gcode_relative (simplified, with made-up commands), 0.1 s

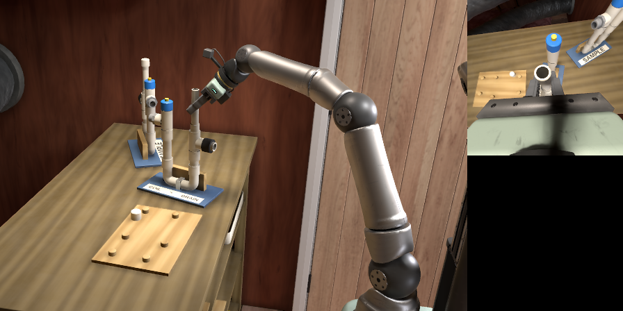R 601 -362 283, 70 -4 -71, -5 -100 0, 20. Base. Camera 296 1071 783, 11 -91 -40, -99 -14 4

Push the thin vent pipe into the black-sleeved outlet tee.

G91 G1 X0.1 Y0.2 Z-6.2 A0.0 B0.0 C0.0 S0.2
